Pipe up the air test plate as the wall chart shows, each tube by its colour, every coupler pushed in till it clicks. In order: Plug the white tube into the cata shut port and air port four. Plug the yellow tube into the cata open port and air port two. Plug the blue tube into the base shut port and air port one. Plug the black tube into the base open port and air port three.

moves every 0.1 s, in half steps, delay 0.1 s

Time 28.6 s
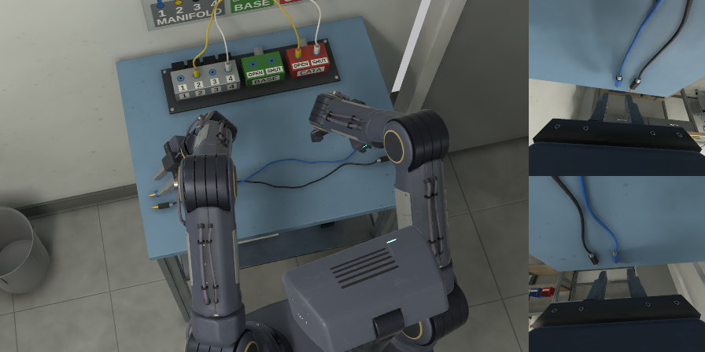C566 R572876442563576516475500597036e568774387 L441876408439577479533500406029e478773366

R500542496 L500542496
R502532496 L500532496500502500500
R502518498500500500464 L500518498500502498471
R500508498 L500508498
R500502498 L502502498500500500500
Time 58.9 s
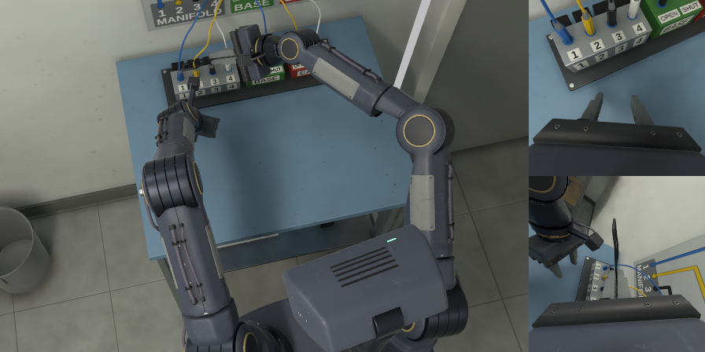C566 R473834469420556524473432568002e578794402 L464881451515588545596499471050e463777367

L477482441512500495500
L469474442518500495500
R502502496502498498500 L465462450522500493500
R504506494506496496500 L462456454524500491500
R507516490512492493500 L468456464524500491500
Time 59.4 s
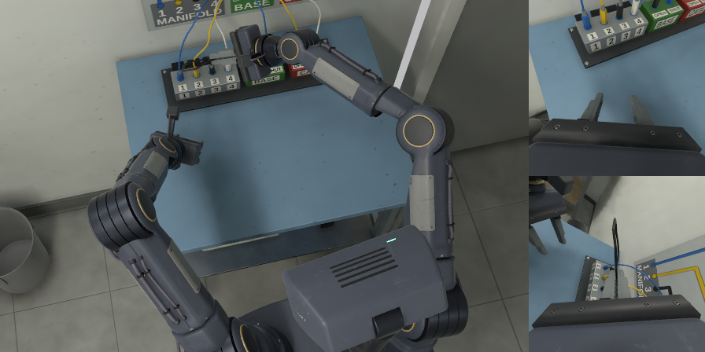C566 R473835469421556524472431567002e578794402 L456874436519579559596499471050e444771350

R509524488519488489500 L470460468522500493500
R511530487523486487500 L475466475518500495500
R513534485525484485500 L479470477516500495500
R513534485523484485500 L481474479514500495500
R511528485521486485500 L481476481512500497500
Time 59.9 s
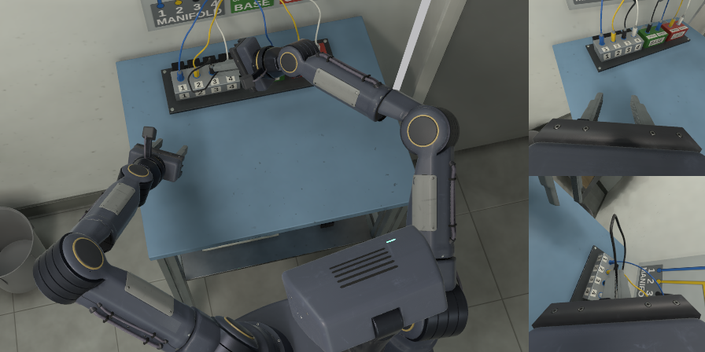C566 R475843465424560525456424548002e580794402 L449865429523566572596499471050e424775329

R511520489517488489500 L487482485510500497500
R506512492510492495500 L495488490
R504506496504498498500 L498494494
L502496498502500500500
L502496498
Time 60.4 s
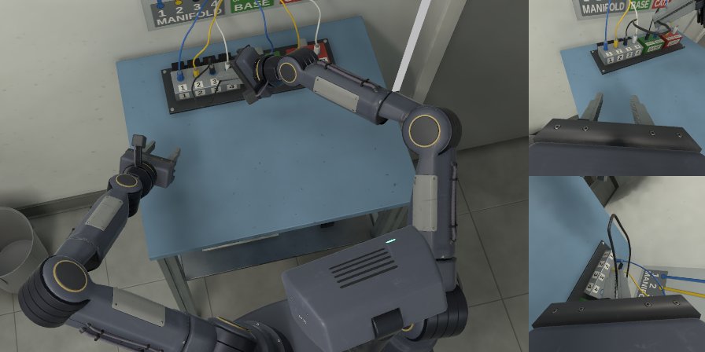C566 R476847464427563527448423537002e581793402 L446862426524561576596498471050e419778321

hold
hold
hold
R502498498500500500531
hold
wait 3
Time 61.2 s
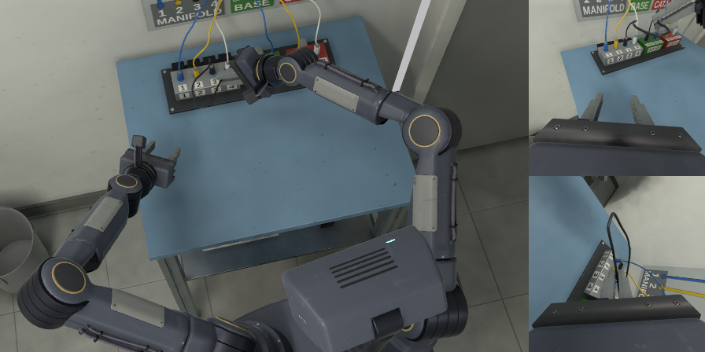C566 R476847464427563527448423537013e581793402 L446861426524560576596499471050e418779320

hold
hold
hold
hold
hold
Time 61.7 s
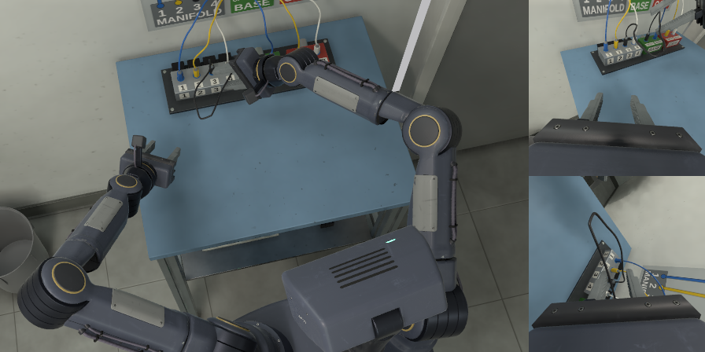C566 R476847464427563527448423537033e581793402 L446861426524560576596499471050e418779320

R504496498
R506494496
R514486495
R525476489
R537466486
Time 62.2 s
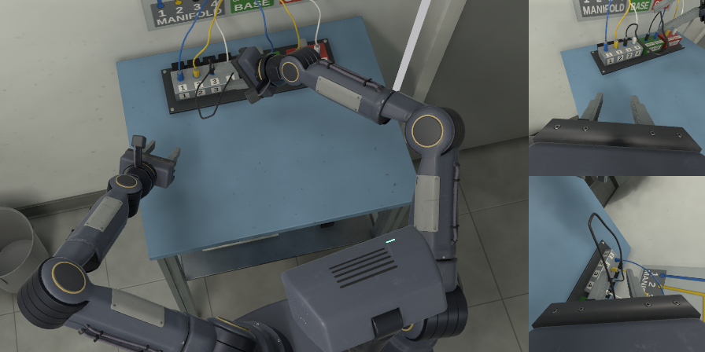C566 R478845463427563527448423537033e582792401 L446861426524560576596499471050e418779320

R543458484
R549458483498502502516
R549462481492506504500
R549474483483516509500
R551484485471528516500
